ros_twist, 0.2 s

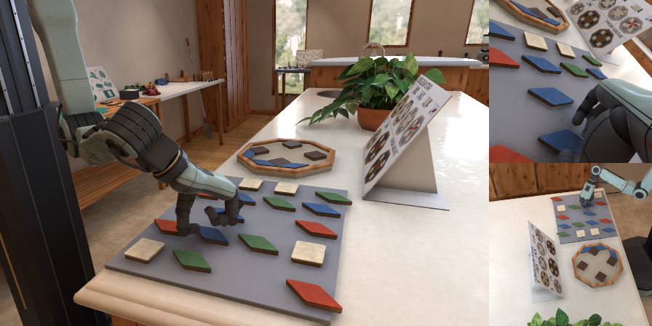R 506 -193 940, -1 0 -100, 79 61 0, 25, tips 22 25 129, 22 87 131, 8 52 90, -13 48 80. Base. Camera 692 -722 1297, -20 91 -36, 98 20 -3

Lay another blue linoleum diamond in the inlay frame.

twist: {linear: {x: 0.000, y: -0.002, z: -0.040}, angular: {x: 0.00, y: 0.00, z: 0.00}}
gripper: {position: 0.022}
thumb: {thumb_x: 0.000, thumb_y: 0.015, thumb_z: -0.005}
index: {index_x: 0.002, index_y: -0.010, index_z: -0.005}
middle: {middle_x: 0.000, middle_y: 0.000, middle_z: 0.000}
ring: {ring_x: 0.000, ring_y: 0.000, ring_z: 0.000}
cmd_vel: {linear: {x: 0.000, y: 0.000}, angular: {z: 0.00}}
